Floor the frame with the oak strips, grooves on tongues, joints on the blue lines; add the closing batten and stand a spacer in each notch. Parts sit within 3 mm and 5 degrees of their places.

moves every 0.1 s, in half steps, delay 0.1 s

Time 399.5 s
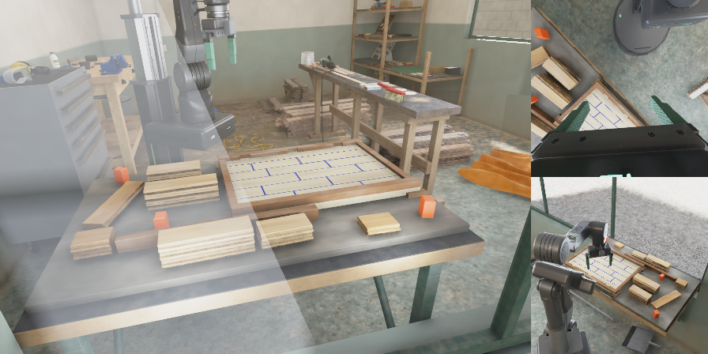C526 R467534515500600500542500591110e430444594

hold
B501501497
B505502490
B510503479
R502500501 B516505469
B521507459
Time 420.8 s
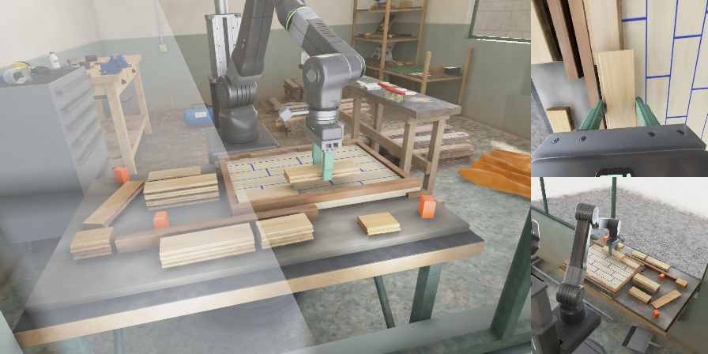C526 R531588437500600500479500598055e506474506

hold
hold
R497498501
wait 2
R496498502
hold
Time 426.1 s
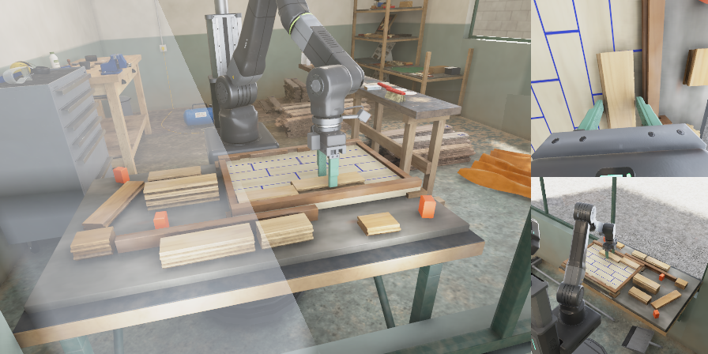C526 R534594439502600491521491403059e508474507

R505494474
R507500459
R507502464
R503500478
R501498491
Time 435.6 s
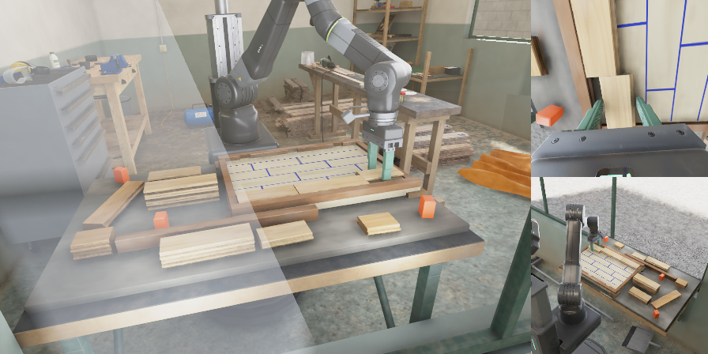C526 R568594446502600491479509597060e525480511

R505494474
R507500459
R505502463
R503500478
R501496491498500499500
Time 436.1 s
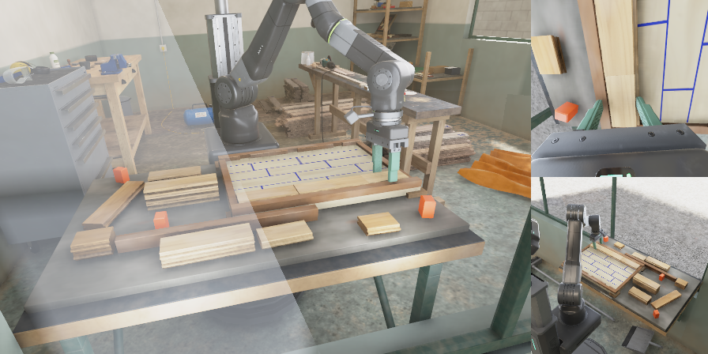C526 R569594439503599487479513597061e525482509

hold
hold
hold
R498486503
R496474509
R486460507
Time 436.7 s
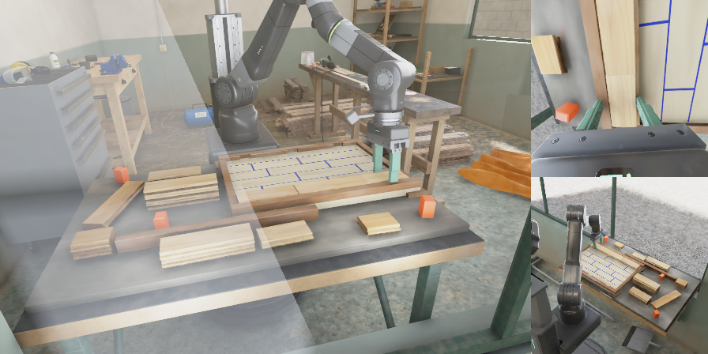C526 R569593439503599487479513597061e525482509

R468454498
R437458483503500499500
R408472473504500501512
R392486468508500503500
R389494468512500503500
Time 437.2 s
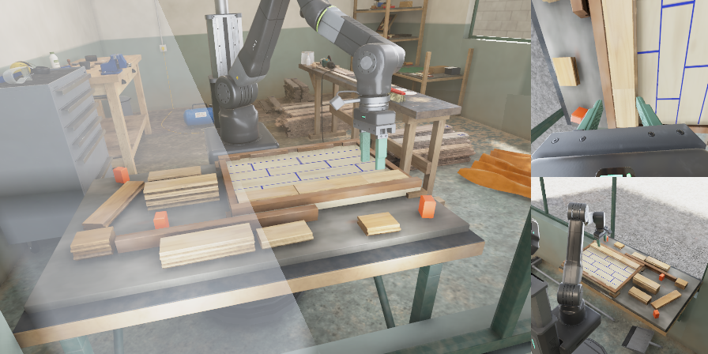C526 R557584436503599488479512597060e516476511

R389498468512500503500
R387498469512500503500
R388498470511500502500
R389500468506500502500
R390500466
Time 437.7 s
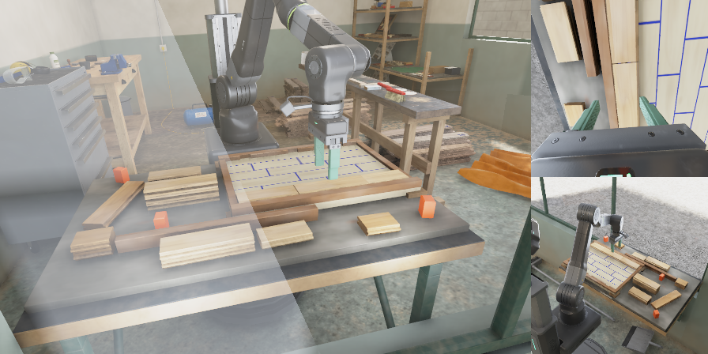C526 R528583427501600499478501598072e504475503

R389498465
R389498465
R390498466
R392498465
R392498465
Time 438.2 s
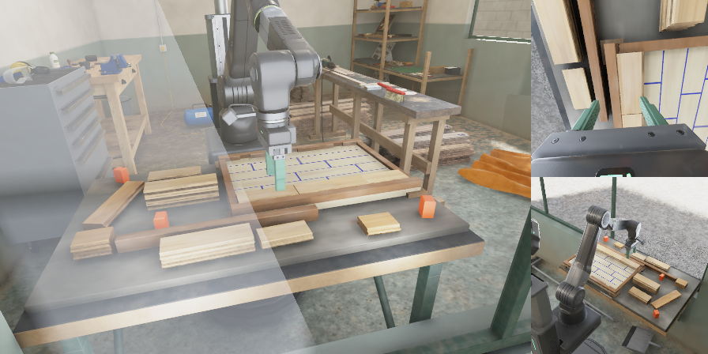C526 R499583418501600500478500598072e491475497

R390500466
R390500466
R393498466502498501500
R393498466
R390500466499500502500
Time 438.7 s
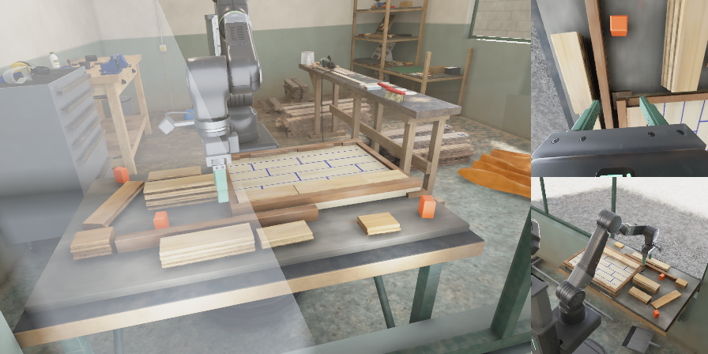C526 R470583408501600500478500598072e478479489

R390498466
R393498466
R393498466
R392498465
R392500468
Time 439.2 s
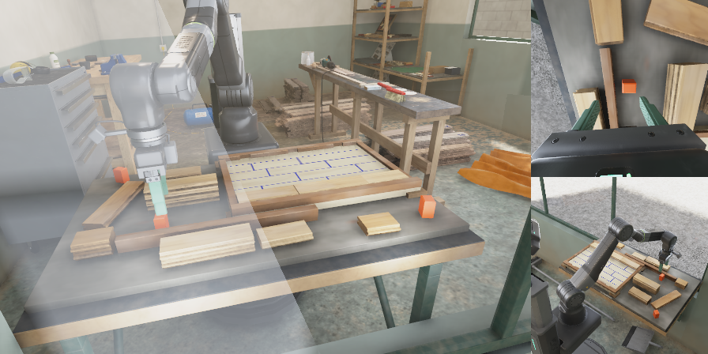C526 R441583399500600500478500598072e464488481

R393504466
R397508468
R415512473
R438512481
R468506491
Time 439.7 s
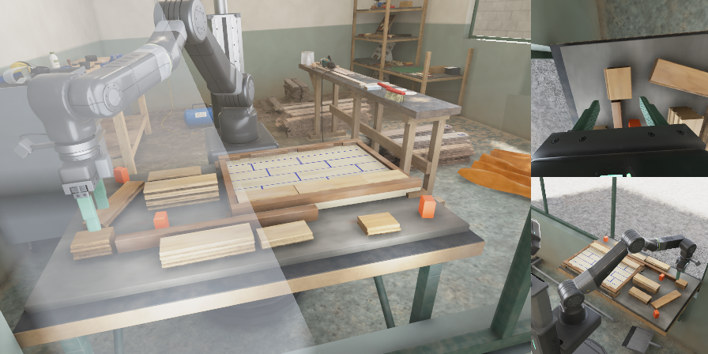C526 R413585390500600500478500598072e450502472

hold
hold
R503498502
hold
hold
R503498502
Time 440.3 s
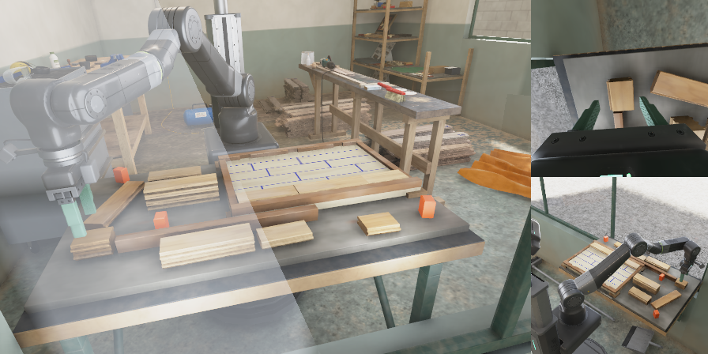C526 R409586389500600500478500598072e447505470

R505498503
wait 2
R502498501
hold
R502510504
R501534506
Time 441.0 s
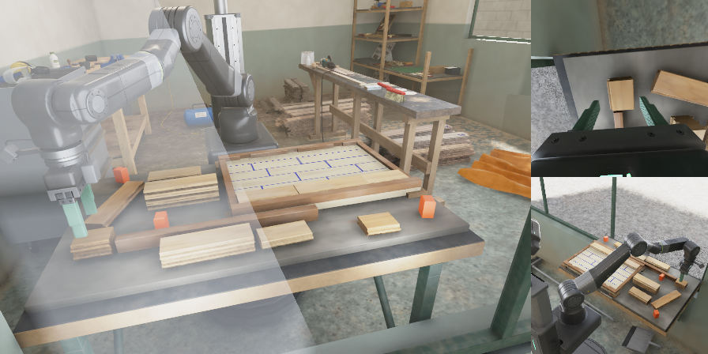C526 R409586389500600500478500598072e448505470

R501548506
R501546506
R502532504
R501520503
R501508503500500500460
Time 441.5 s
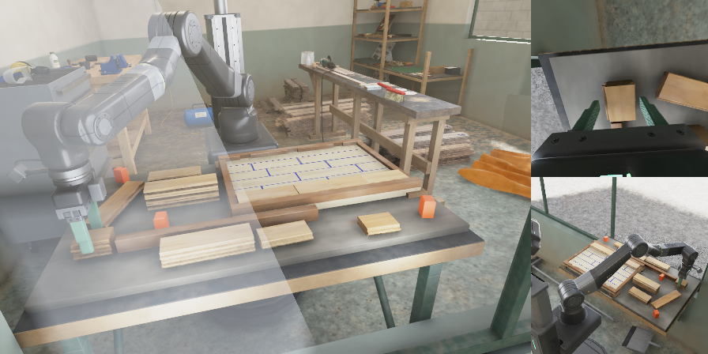C526 R410597389500600500478500598072e447508469

R502500501500500500460
R502498501500500500460
R502498501500500500460
R501498503500500500490
R501498503500500500490
R502482504500500500490
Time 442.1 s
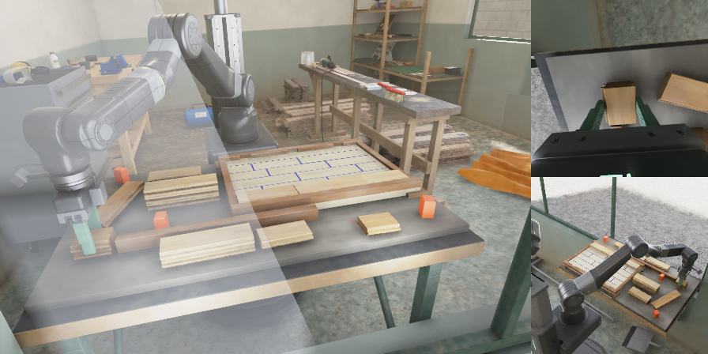C526 R409598389500600500478500598055e447509469

R504454505
R522434517500516500500
R554434538500542500500
R576448552500564500500
R578472556500576500500
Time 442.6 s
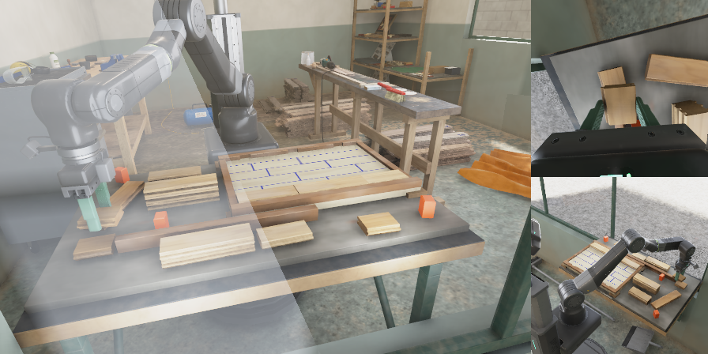C526 R417586394500600500498500600055e450499474

R573492553500582500500
R568498549500584500500
R563498546500584500500
R561498542501582498500
R559498541501584498500
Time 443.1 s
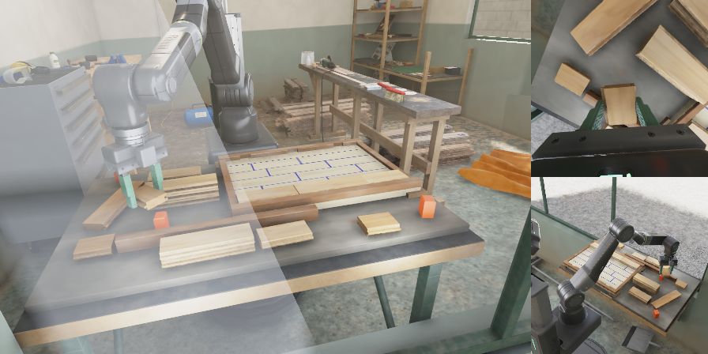C526 R435584407500600499567501574055e461484485

R558498543500584500500
R556498542500584500500
R556496539500584500500
R556498539501584498500
R556498542501584498500
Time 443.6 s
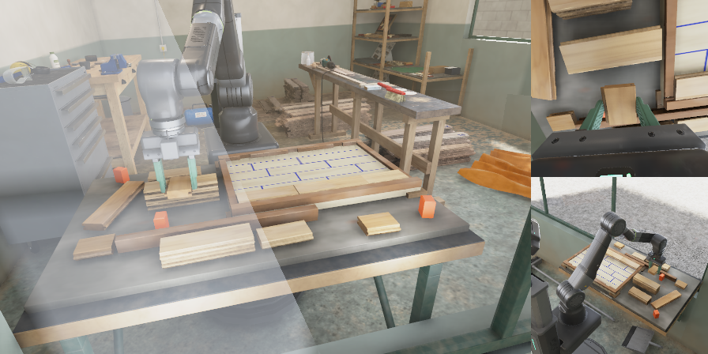C526 R450584417500600500600500507055e468476493

R558498543500584500500
R560498544500584500500
R561498545500584500500
R563498546500584500500
R570502550500582500500
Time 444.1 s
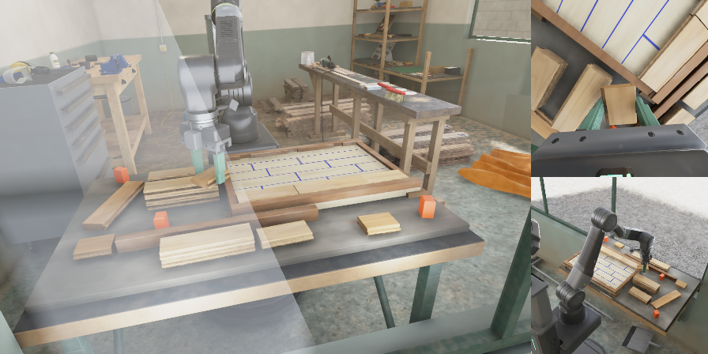C526 R466584428500600500577500436055e475470501

R576508555501582498500
R573518553501574498500
R561528545500556500500
R541526529500534500500
R517512514
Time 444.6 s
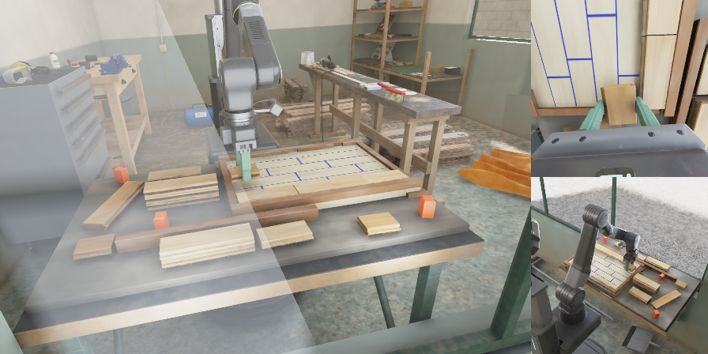C526 R484589441499600500525501403055e483467508

hold
hold
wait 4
R498498503
hold
hold
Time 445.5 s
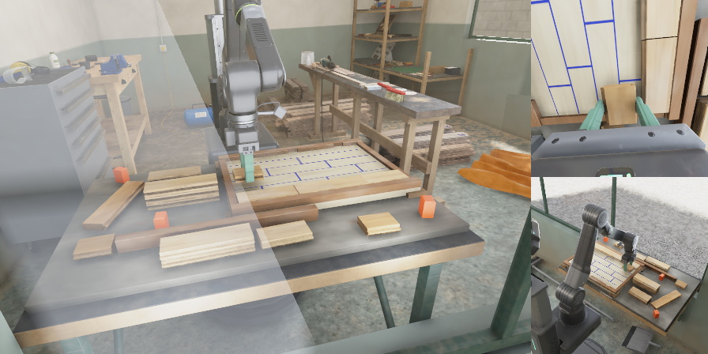C526 R485590442500600500522501402055e484467508

hold
R501514498
R501528498498500499500
R498530499
R497524501
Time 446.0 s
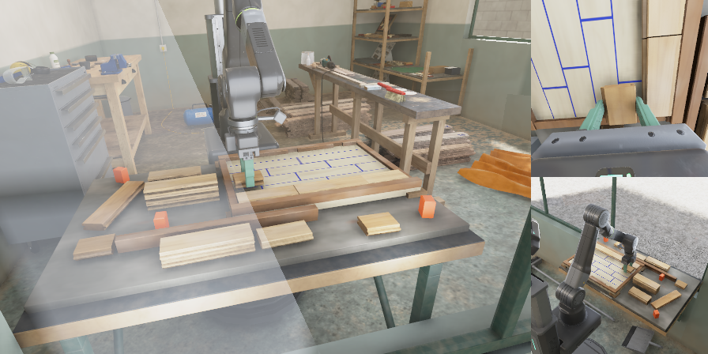C526 R485594441500600500522500402055e485468506

R497518501
R497512501500502500510
R499504502500502500505
hold
hold
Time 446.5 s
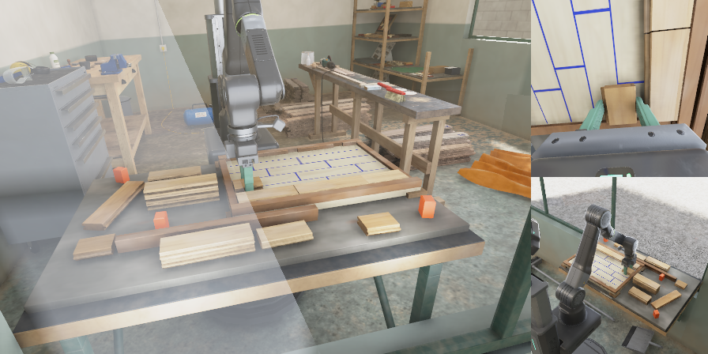C526 R484597441500600500521500402055e485470503

hold
hold
R499498502497498501500
R499488502489498498500
R499476502482500495500
R500476500479502496500
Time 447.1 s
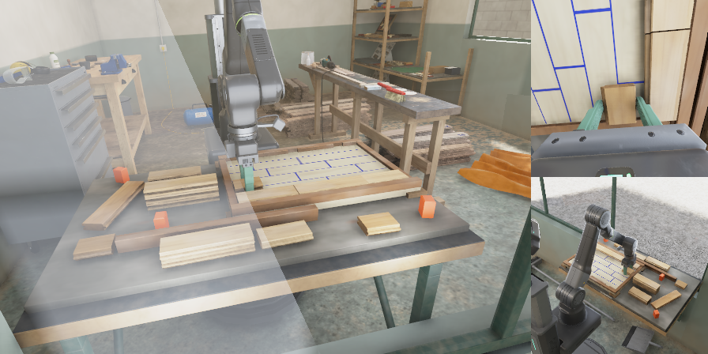C526 R484597441501600497522497402060e485469505

R503484492485500497500
R508494474
R509500461498500499500
R507502464
R505500477
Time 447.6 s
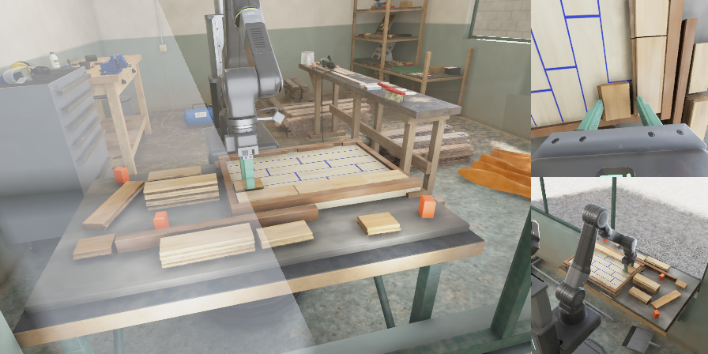C526 R485593436503599486521486403060e484467507

R501498491
hold
hold
R499488504
R498474511
